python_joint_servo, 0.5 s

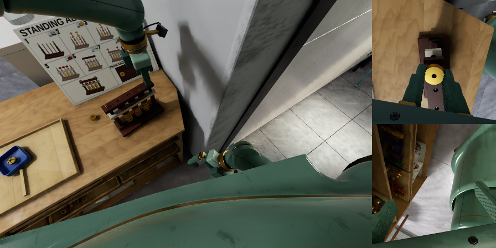R joints -15 29 -27 115 60 -69 85, 238 -107 676, 9 56 -82, -63 -61 -48, 110. L joints 116 -1 -133 72 144 -68 172, 539 20 920, 0 -1 -100, -99 -14 0, 24. Torso joints 308. Camera 139 -16 1323, 44 -11 -89, -25 -97 0
right.servo_j([-0.257, 0.501, -0.474, 2.014, 1.051, -1.212, 1.481])
right.gripper.move(0.110)
left.servo_j([2.032, -0.010, -2.318, 1.263, 2.516, -1.190, 3.009])
left.gripper.move(0.024)
torso.move(0.308)

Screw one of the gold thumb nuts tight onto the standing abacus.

right.servo_j([-0.257, 0.501, -0.474, 2.015, 1.050, -1.213, 1.482])
left.servo_j([1.939, 0.056, -2.157, 1.261, 2.368, -1.316, 2.514])
left.gripper.move(0.000)
